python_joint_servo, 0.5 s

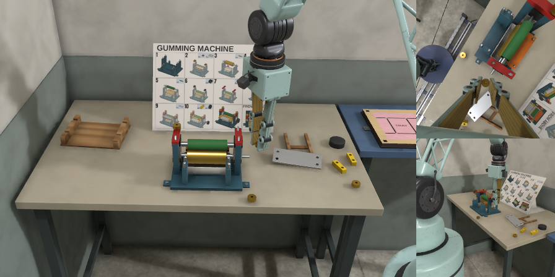R joints 60 29 123 0 28 -85, 334 -538 941, 0 -1 -100, 42 -91 1, 23. Torso joints 98. Base. Camera 468 509 1627, 1 -84 -55, -100 -2 1
arm.servo_j([1.056, 0.505, 2.145, -0.001, 0.485, -1.490])
arm.gripper.move(0.023)
torso.move(0.098)
base.move(0.000, 0.000, 0.000)

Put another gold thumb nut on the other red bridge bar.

arm.servo_j([1.030, 0.425, 2.017, 0.002, 0.695, -2.143])
arm.gripper.move(0.015)
